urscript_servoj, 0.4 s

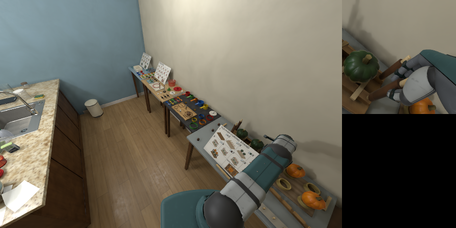R joints 61 82 39 22 0, 449 -672 212, 0 1 -100, 48 -88 -1, 16, tips 16 30 124, 24 60 125, 7 62 126. Torso joints 936. Base. Camera 23 166 1033, 73 -6 -68, -8 -100 0
servoj([1.0656, 1.4232, 0.6883, 0.3920, 0.0039])
rq_move(213)
set_thumb([0.016, 0.030, 0.124])
set_index([0.024, 0.060, 0.125])
set_middle([0.007, 0.062, 0.126])
set_torso([0.936])
set_base([0.000, 0.000, 0.0000])

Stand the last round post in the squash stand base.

servoj([1.0630, 1.4399, 0.6626, 0.3905, 0.0018])
rq_move(252)
set_thumb([0.016, 0.048, 0.118])
set_index([0.022, 0.053, 0.122])
set_middle([0.006, 0.052, 0.122])
set_base([0.000, 0.000, -0.0005])
